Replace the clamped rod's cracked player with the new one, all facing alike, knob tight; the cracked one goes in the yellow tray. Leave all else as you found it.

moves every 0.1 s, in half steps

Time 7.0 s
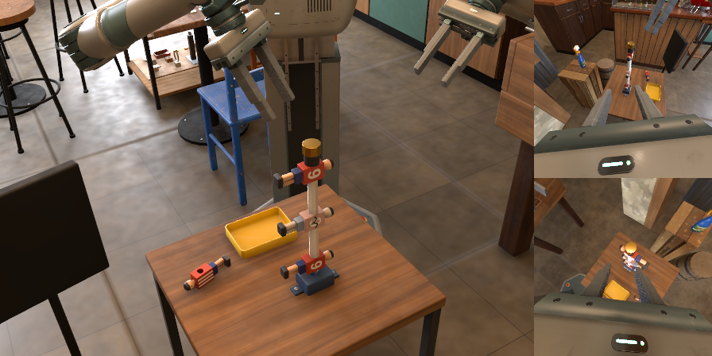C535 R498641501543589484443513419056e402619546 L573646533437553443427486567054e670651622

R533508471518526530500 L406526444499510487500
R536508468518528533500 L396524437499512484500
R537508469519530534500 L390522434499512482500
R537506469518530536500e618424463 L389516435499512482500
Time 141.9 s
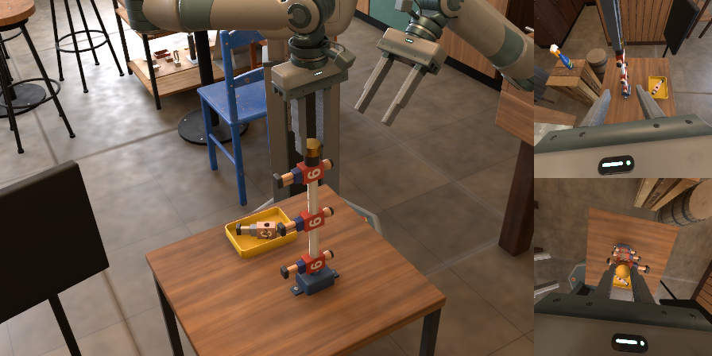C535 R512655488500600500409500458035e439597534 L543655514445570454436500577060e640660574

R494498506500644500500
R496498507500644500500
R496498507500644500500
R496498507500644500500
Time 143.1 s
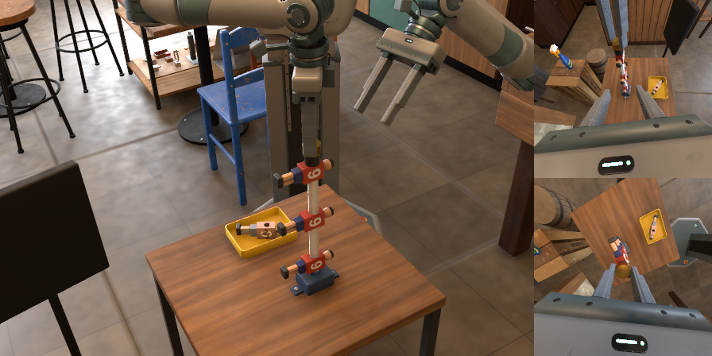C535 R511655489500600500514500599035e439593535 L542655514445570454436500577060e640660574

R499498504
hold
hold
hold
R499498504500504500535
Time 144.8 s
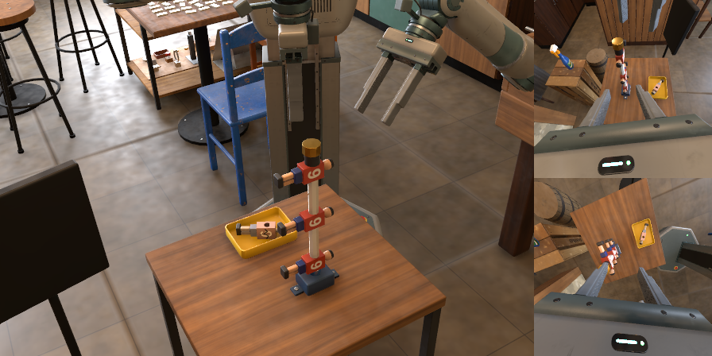C535 R504641504500600499499501600070e428586538 L543655514445570454436500577060e640660574

R457488587503474500500
R470492563501482501500
R483496537
R491498517501494501500
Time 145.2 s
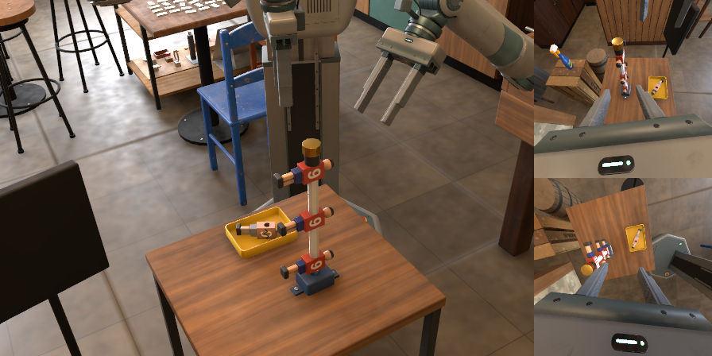C535 R499640513500600499489501599070e420585541 L543655514445570454436500577060e640660574

hold
hold
hold
hold
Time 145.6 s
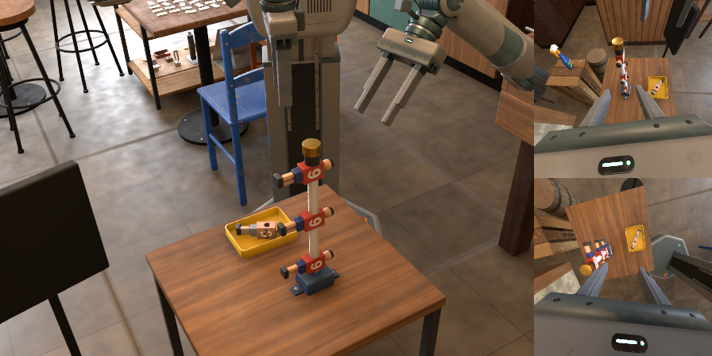C535 R499640514500600500488500599070e420585541 L543655514445570454436500577060e640660574

hold
hold
hold
hold
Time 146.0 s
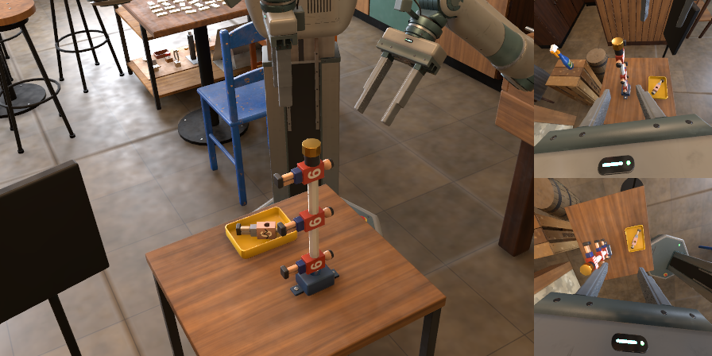C535 R499640514500600500488500599070e420585541 L543655514445570454436500577060e640660574

hold
hold
hold
hold
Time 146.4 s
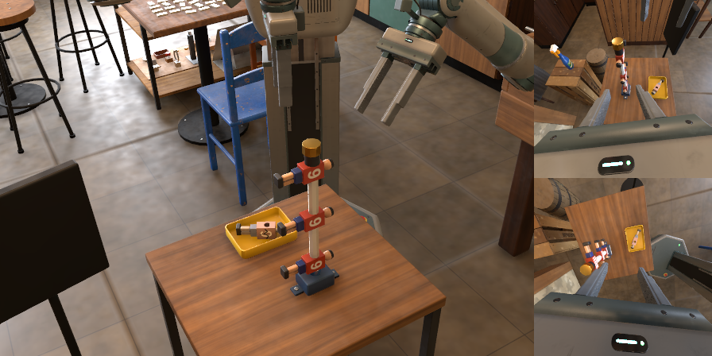C535 R499640514500600500488500599070e420585541 L543655514445570454436500577060e640660574

done
